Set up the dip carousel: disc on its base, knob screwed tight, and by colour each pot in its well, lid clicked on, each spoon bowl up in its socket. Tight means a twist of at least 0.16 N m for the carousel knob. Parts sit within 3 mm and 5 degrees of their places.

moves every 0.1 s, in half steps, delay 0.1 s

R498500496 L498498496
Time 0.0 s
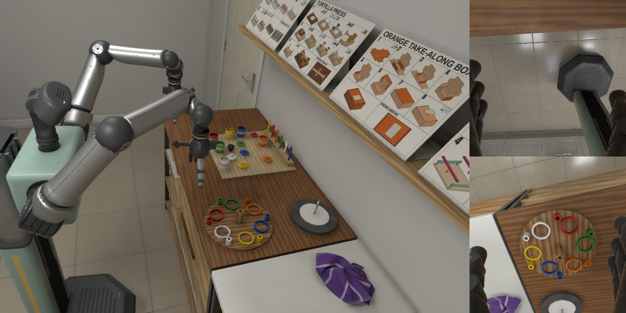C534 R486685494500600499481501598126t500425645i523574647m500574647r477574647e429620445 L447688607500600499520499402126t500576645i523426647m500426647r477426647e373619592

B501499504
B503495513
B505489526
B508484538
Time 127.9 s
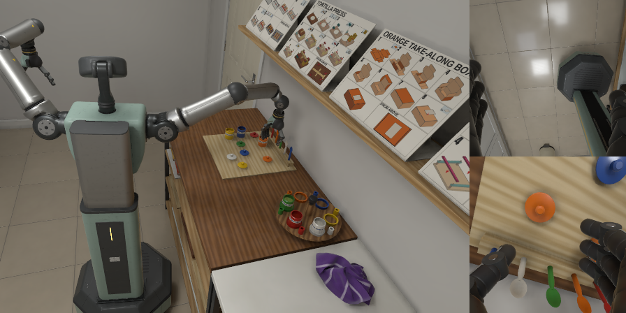C534 R577733640497600503429495570067t500457645i523541647m500541647r477541647e517647589 L266688648500600500599500516126t500576645i523426647m500426647r477426647e277619574

R483516598498534500500e474530593
R483520596498532498500e470534589
R485520594500530498500e472546585
R487522574500524500500
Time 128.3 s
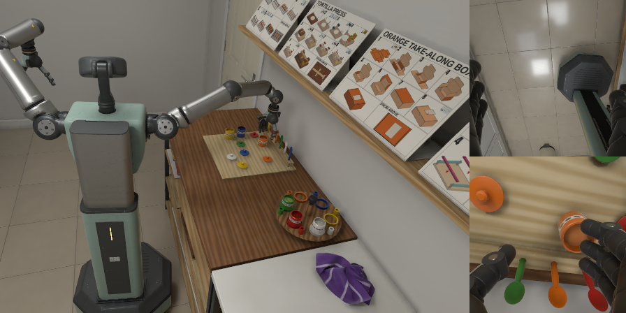C534 R574737662498600501450498586067t500457645i523541647m500541647r477541647e512654610 L266688648500600500599500516126t500576645i523426647m500426647r477426647e277619574

R492522547500516500500
R496512522502508498500
hold
hold
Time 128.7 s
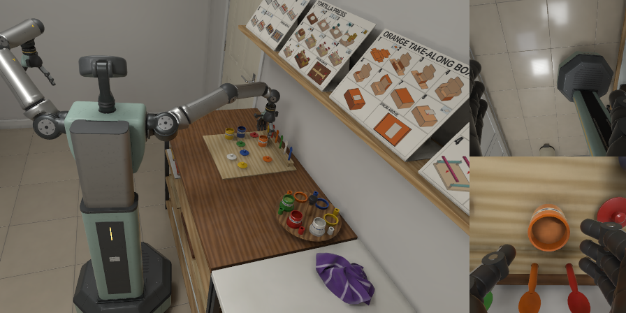C534 R573741672499600500459499591067t500457645i523541647m500541647r477541647e509663621 L266688648500600500599500516126t500576645i523426647m500426647r477426647e277619574

hold
hold
hold
R496512498
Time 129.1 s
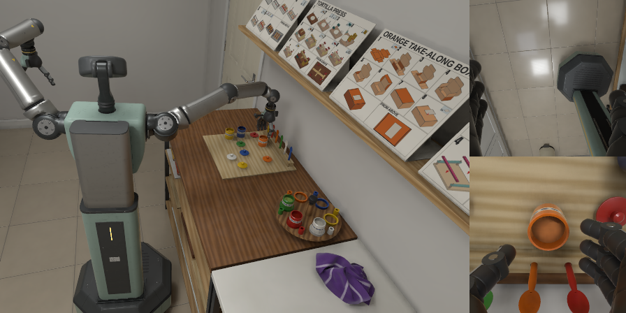C534 R573741672499600501459499591067t500457645i523541647m500541647r477541647e509662621 L266688648501600500599499516126t500576645i523426647m500426647r477426647e277619574

R494528497t500502500i500498500m500498500r500498500
R496542496t500505500i500495500m500495500r500495500
R498546498
R498538496t500505500i500495500m500495500r500495500
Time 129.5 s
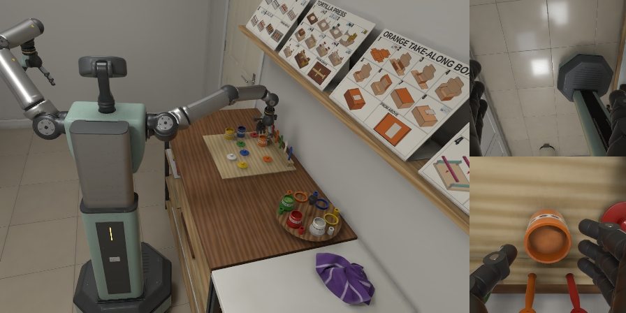C534 R573748672499600501459499591062t500459645i523538647m500539647r477538647e510664620 L266688648500600500599499516126t500576645i523426647m500426647r477426647e277619574

R498526496t500505500i500495500m500495500r500495500
R498510498t500505500i500495500m500495500r500495500
Rt500505500i500495500m500495500r500495500
Rt500505500i500495500m500501500r500495500
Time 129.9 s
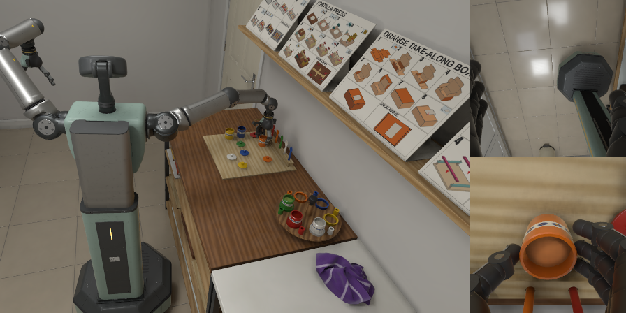C534 R573754672499600501459499591052t500464645i523533647m500534647r477533647e511667620 L266688648500600500599499516126t500576645i523426647m500426647r477426647e277619574

Rt500501500i500495500m500501500r500495500
Ri500495500r500495500
Rt500499500i500495500r500495500
Ri500495500r500495500
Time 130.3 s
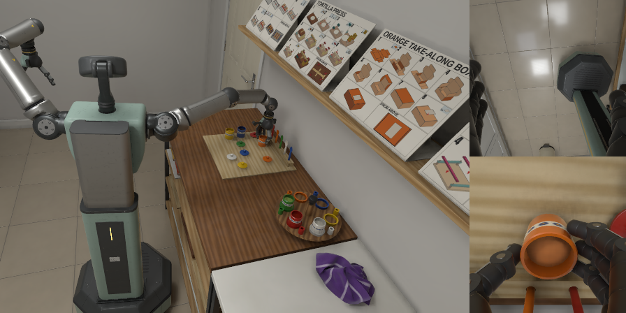C534 R573754672499600501459499591052t500465645i523527647m500535647r477527647e511667620 L266688648500600500599499516126t500576645i523426647m500426647r477426647e277619574

Ri500499500r500495500
Rr500495500
Rt500501500i500499500r500499500
Rt500507499i500495499m500496500r500498499
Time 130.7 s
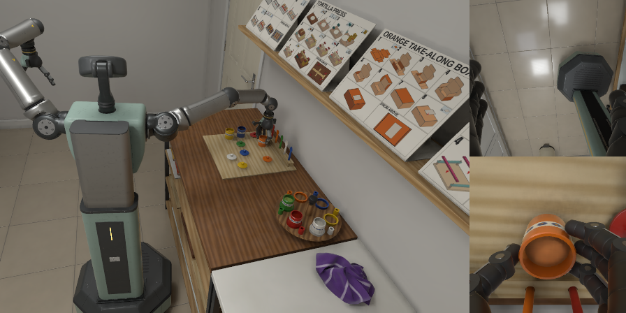C534 R573754672499600501459499591053t500464645i523526647m500535647r477523647e511667620 L266688648501600500599499516126t500576645i523426647m500426647r477426647e277619574

Rt500513497i500493498m500493499r500495498
Rt500517496i500491498m500492499r500492498
Rr500492498
R496496496i500490498m500492499r500491498
Rr500492498
hold
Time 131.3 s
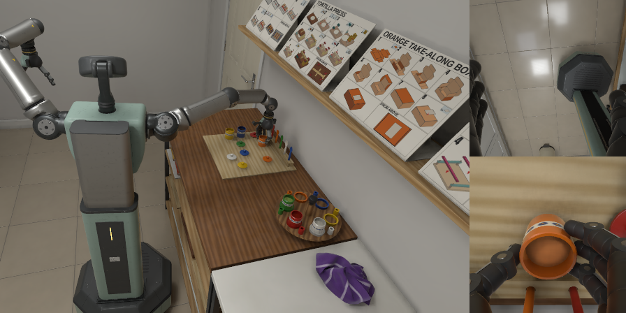C534 R572754672499600501459499591049t500467645i523525647m500533647r477522646e511667620 L266688648500600500599500516126t500576645i523426647m500426647r477426647e277619574

Rt500516496m500492498
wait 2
R499478492
R503460484
R510450459
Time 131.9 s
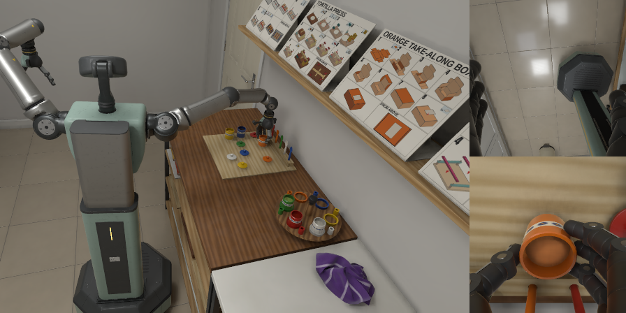C534 R573751671499600501459499591049t500467645i523525647m500533646r477522646e511666619 L266688648500600500599500516126t500576645i523426647m500426647r477426647e277619574

R518452430
R526460409
R529470401
R529478399
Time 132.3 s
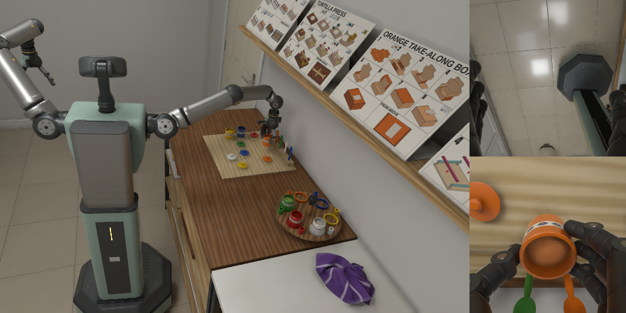C534 R578743656499600502459498591049t500467645i523525647m500533646r477522646e515658609 L266688648501600500599499516126t500576645i523426647m500426647r477426647e277619574

R529482399
R529482399
R529484397
R529484397
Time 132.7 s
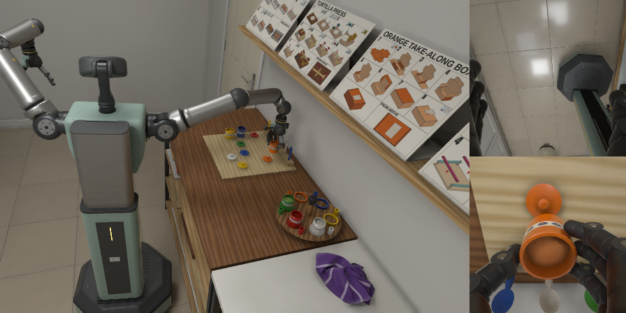C534 R584739635499600502459498591049t500467645i523525647m500533646r477522646e520655593 L266688648501600500599499516126t500576645i523426647m500426647r477426647e277619574

R529486399
R529486399
R529488399
R531490399
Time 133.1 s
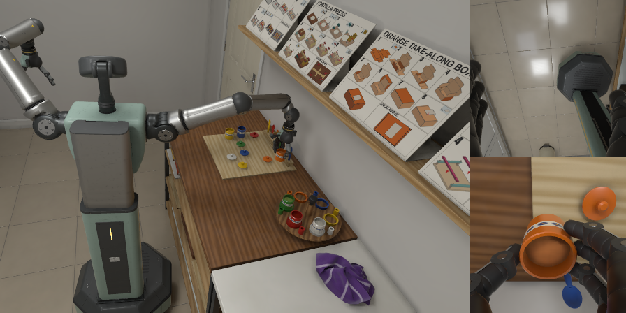C534 R591737613498600502459498591049t500467645i523525647m500533646r477522646e523654581 L266688648501600500599499516126t500576645i523426647m500426647r477426647e277619574

R531492397
R529492399
R529494399500502500500
R529496399
